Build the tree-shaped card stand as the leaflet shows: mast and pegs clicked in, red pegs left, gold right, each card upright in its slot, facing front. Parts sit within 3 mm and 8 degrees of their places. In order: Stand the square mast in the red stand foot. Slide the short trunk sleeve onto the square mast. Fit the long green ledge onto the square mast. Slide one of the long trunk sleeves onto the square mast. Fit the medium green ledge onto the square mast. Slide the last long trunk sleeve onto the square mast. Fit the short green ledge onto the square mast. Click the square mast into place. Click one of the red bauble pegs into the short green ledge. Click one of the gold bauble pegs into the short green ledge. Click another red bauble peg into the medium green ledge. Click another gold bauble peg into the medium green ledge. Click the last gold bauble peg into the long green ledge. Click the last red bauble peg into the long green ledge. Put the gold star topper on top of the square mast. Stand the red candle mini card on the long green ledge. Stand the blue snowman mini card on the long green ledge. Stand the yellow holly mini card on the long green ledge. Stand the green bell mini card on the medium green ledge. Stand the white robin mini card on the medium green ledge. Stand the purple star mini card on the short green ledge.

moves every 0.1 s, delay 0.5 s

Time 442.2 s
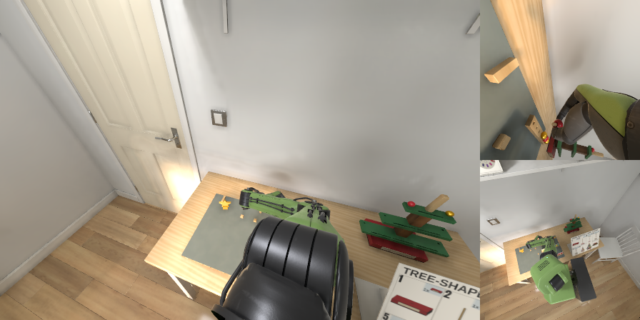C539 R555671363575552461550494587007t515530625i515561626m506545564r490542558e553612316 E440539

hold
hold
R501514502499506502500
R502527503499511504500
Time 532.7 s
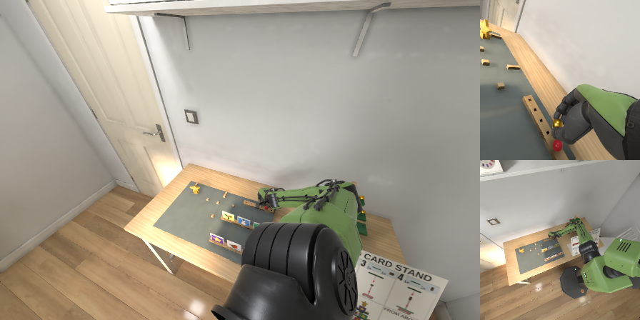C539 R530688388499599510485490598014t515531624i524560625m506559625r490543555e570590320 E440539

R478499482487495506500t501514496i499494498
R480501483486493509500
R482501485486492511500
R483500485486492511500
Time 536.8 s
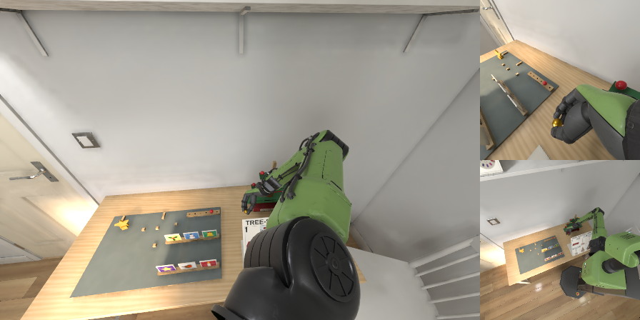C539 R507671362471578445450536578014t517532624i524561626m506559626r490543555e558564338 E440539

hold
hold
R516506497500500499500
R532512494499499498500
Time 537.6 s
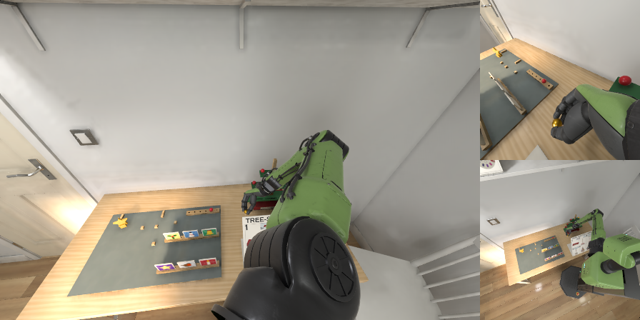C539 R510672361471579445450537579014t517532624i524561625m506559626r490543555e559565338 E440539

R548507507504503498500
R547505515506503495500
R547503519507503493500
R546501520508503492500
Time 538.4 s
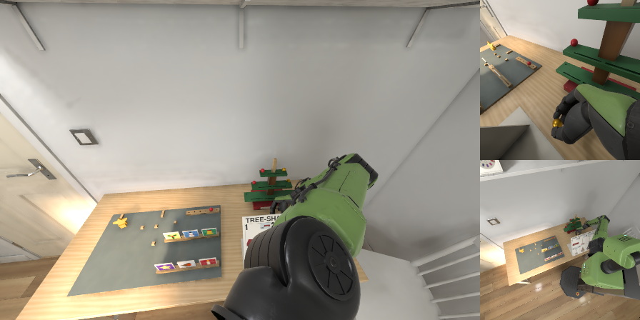C539 R549679359468579448453535581014t515531624i524560625m506559626r490543555e574575324 E440539

R544490520509497489500
R541488521510497489500t501511497m500494497
R528488526512497492500
R511488532513498495500t501512496
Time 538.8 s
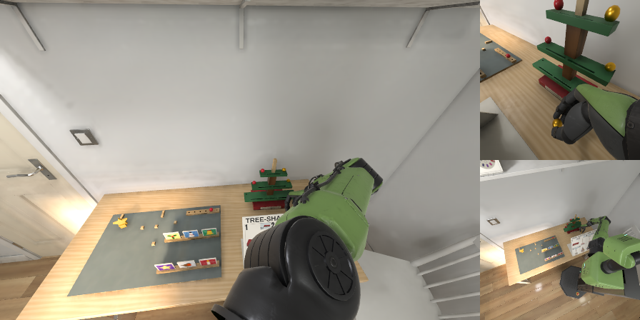C539 R569678368478589460458528586014t515531624i524560625m506559626r490543555e575576322 E440539

R494490538514499498500t500513496i499494498
R483491541515501501500
R479495539513505501500
R480499534511509501500t501513496m499493497
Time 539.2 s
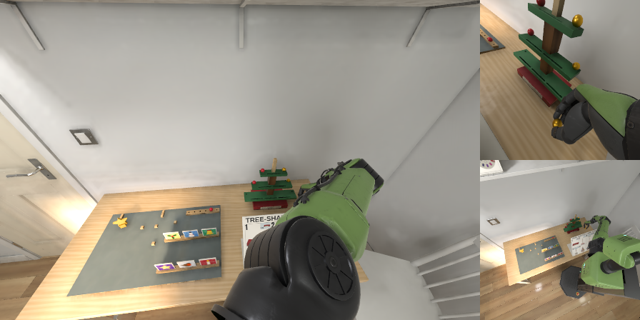C539 R586673379493596474458521588013t516531624i524560625m506559626r490543555e575577322 E440539

R485505524507513500500
R491511512504516498500
R496513504502517497500
R498513500503515498500
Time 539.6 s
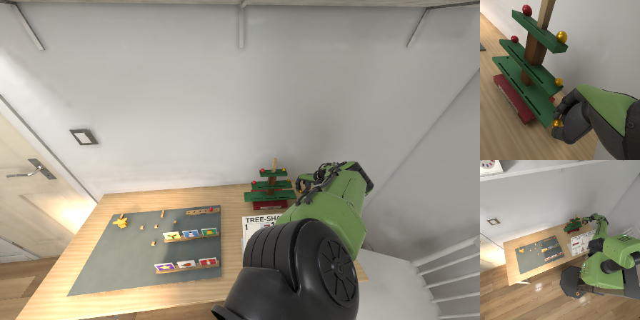C539 R581670396494600493460504592013t515532624i525560625m506559626r490543555e571580324 E440539

R499512499503510499500
R500510498503506500500
R500506499
hold
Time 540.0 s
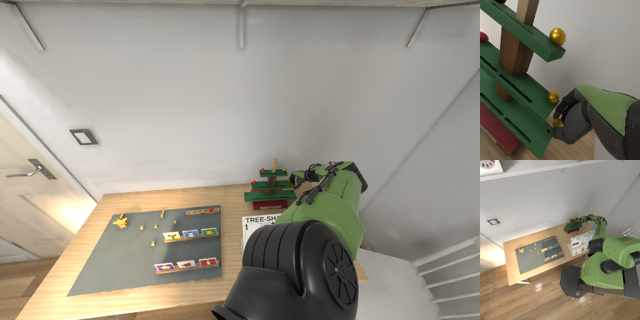C539 R576673403495600501481498598013t515532624i525560625m505559625r490543555e571580325 E440539

hold
hold
R500500500
R500501500500502498500
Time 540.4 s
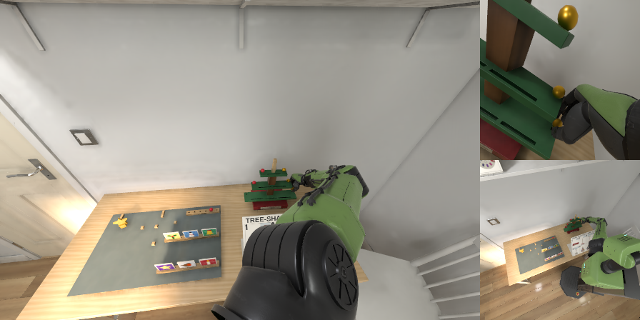C539 R576678403496600506492494599013t515532624i525560625m505559625r490543555e571583323 E440539

R499501500501507495500
R498501500501508495500
hold
hold
hold
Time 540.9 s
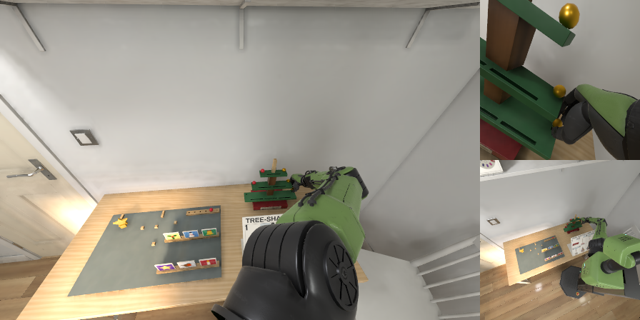C539 R576679403497600506493494600013t515532624i525560625m505559625r490543555e571583323 E440539

Ri498493498m500494498
hold
hold
Rt500511497i499494498m500495498
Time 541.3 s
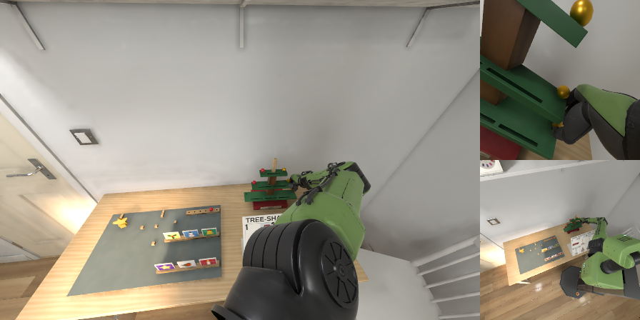C539 R576678403502600507500493600013t515532624i525560625m505559625r490543555e571580324 E440539

Rt500509498i499495499m500496499
R501499499
hold
Ri499495498m500495498
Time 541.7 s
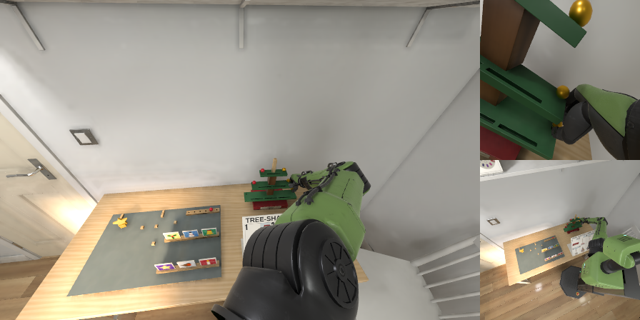C539 R576678403502600507499493600013t515532624i524560625m506559626r490543555e571580324 E440539

hold
hold
R499500500502507499500
R499499500504512499500
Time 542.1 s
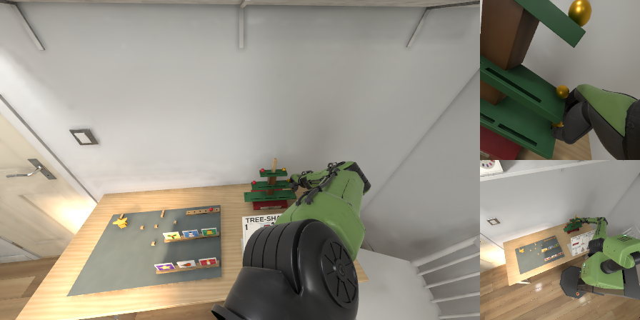C539 R576678403502600507500493600014t515531624i524560626m506560626r490543555e571580324 E440539

R499499499503509500500
hold
hold
hold
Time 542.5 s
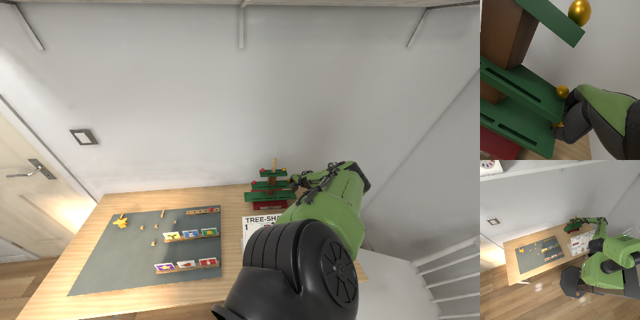C539 R576678403503600508503492600013t515531625i524560625m506559626r490543555e571579325 E440539

R500500500499497500500
R500499500498494501500
hold
R500500499500498500500
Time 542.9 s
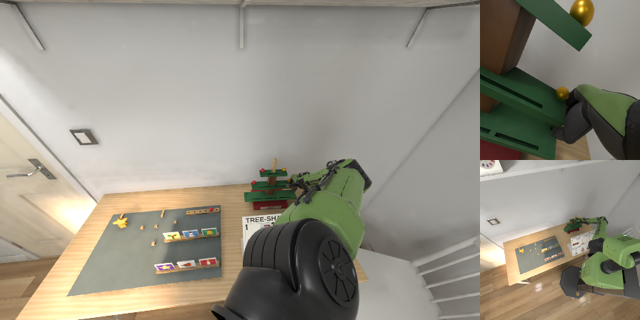C539 R576678403504599510511490599013t515531625i524560625m506559626r490543555e571578325 E440539

hold
R500499499500500500500
R500499500
R499499500500499500500
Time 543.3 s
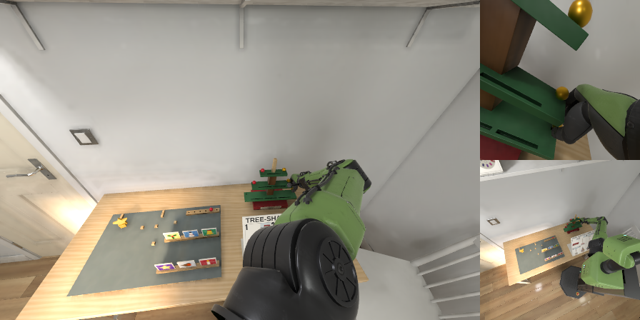C539 R576678403503600508506492599013t515531625i524560625m506559626r490543555e571579325 E440539

R500500500499494500500
R500499501498488500500
R500499501499486500500
R500500500500487500500t501511497
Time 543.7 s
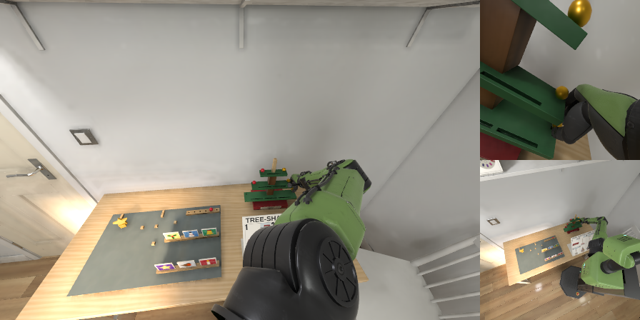C539 R576678403503600508506492600013t515531625i524560625m506559626r490543555e571579325 E440539

R500500499500491500500
Ri499495498
hold
hold
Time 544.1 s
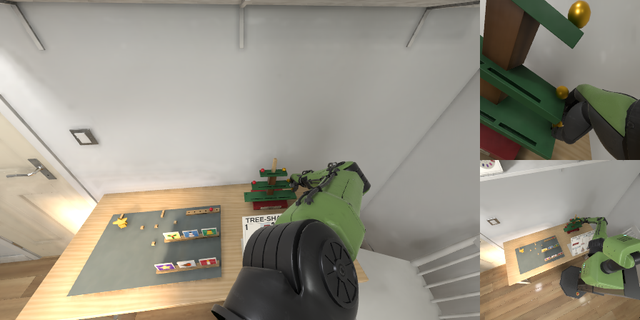C539 R576678403502600506492494599013t515531625i524560625m506559626r490543555e571581324 E440539

R500500500501500501500
R500501500
hold
R500501500501500500500
